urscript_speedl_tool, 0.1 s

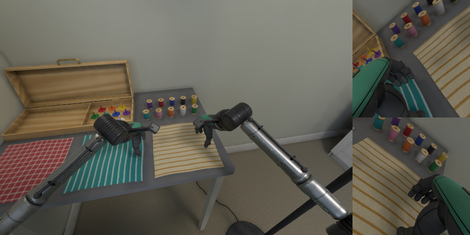R 103 461 422, -9 100 0, -27 -2 96, 60, tips 15 9 124, 21 84 125, 4 84 125, -13 85 121, -27 87 109. L -134 461 383, 8 100 3, 4 2 -100, 62, tips 14 -8 124, 22 -85 126, 3 -85 126, -12 -85 122, -26 -83 111. Base. Head 0 32. Camera 1281, 0 65 76, 100 0 0

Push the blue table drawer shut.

speedl(in_tool([0.023, -0.005, 0.011, 0.01, -0.09, 0.12]), a=5) # right
rq_move(95) # right
set_thumb([0.000, 0.000, 0.000]) # right
set_index([0.000, 0.000, 0.000]) # right
set_middle([0.000, 0.000, 0.000]) # right
set_ring([0.000, 0.000, 0.000]) # right
set_little([0.000, 0.000, 0.000]) # right
speedl(in_tool([-0.079, 0.022, -0.007, 0.00, 0.00, 0.00]), a=5) # left
rq_move(91) # left
set_thumb([0.000, 0.000, 0.000]) # left
set_index([0.000, 0.000, 0.000]) # left
set_middle([0.000, 0.000, 0.000]) # left
set_ring([0.000, 0.000, 0.000]) # left
set_little([0.000, 0.000, 0.000]) # left
set_base([0.000, 0.000, 0.00])
set_head([0.00, 0.00])
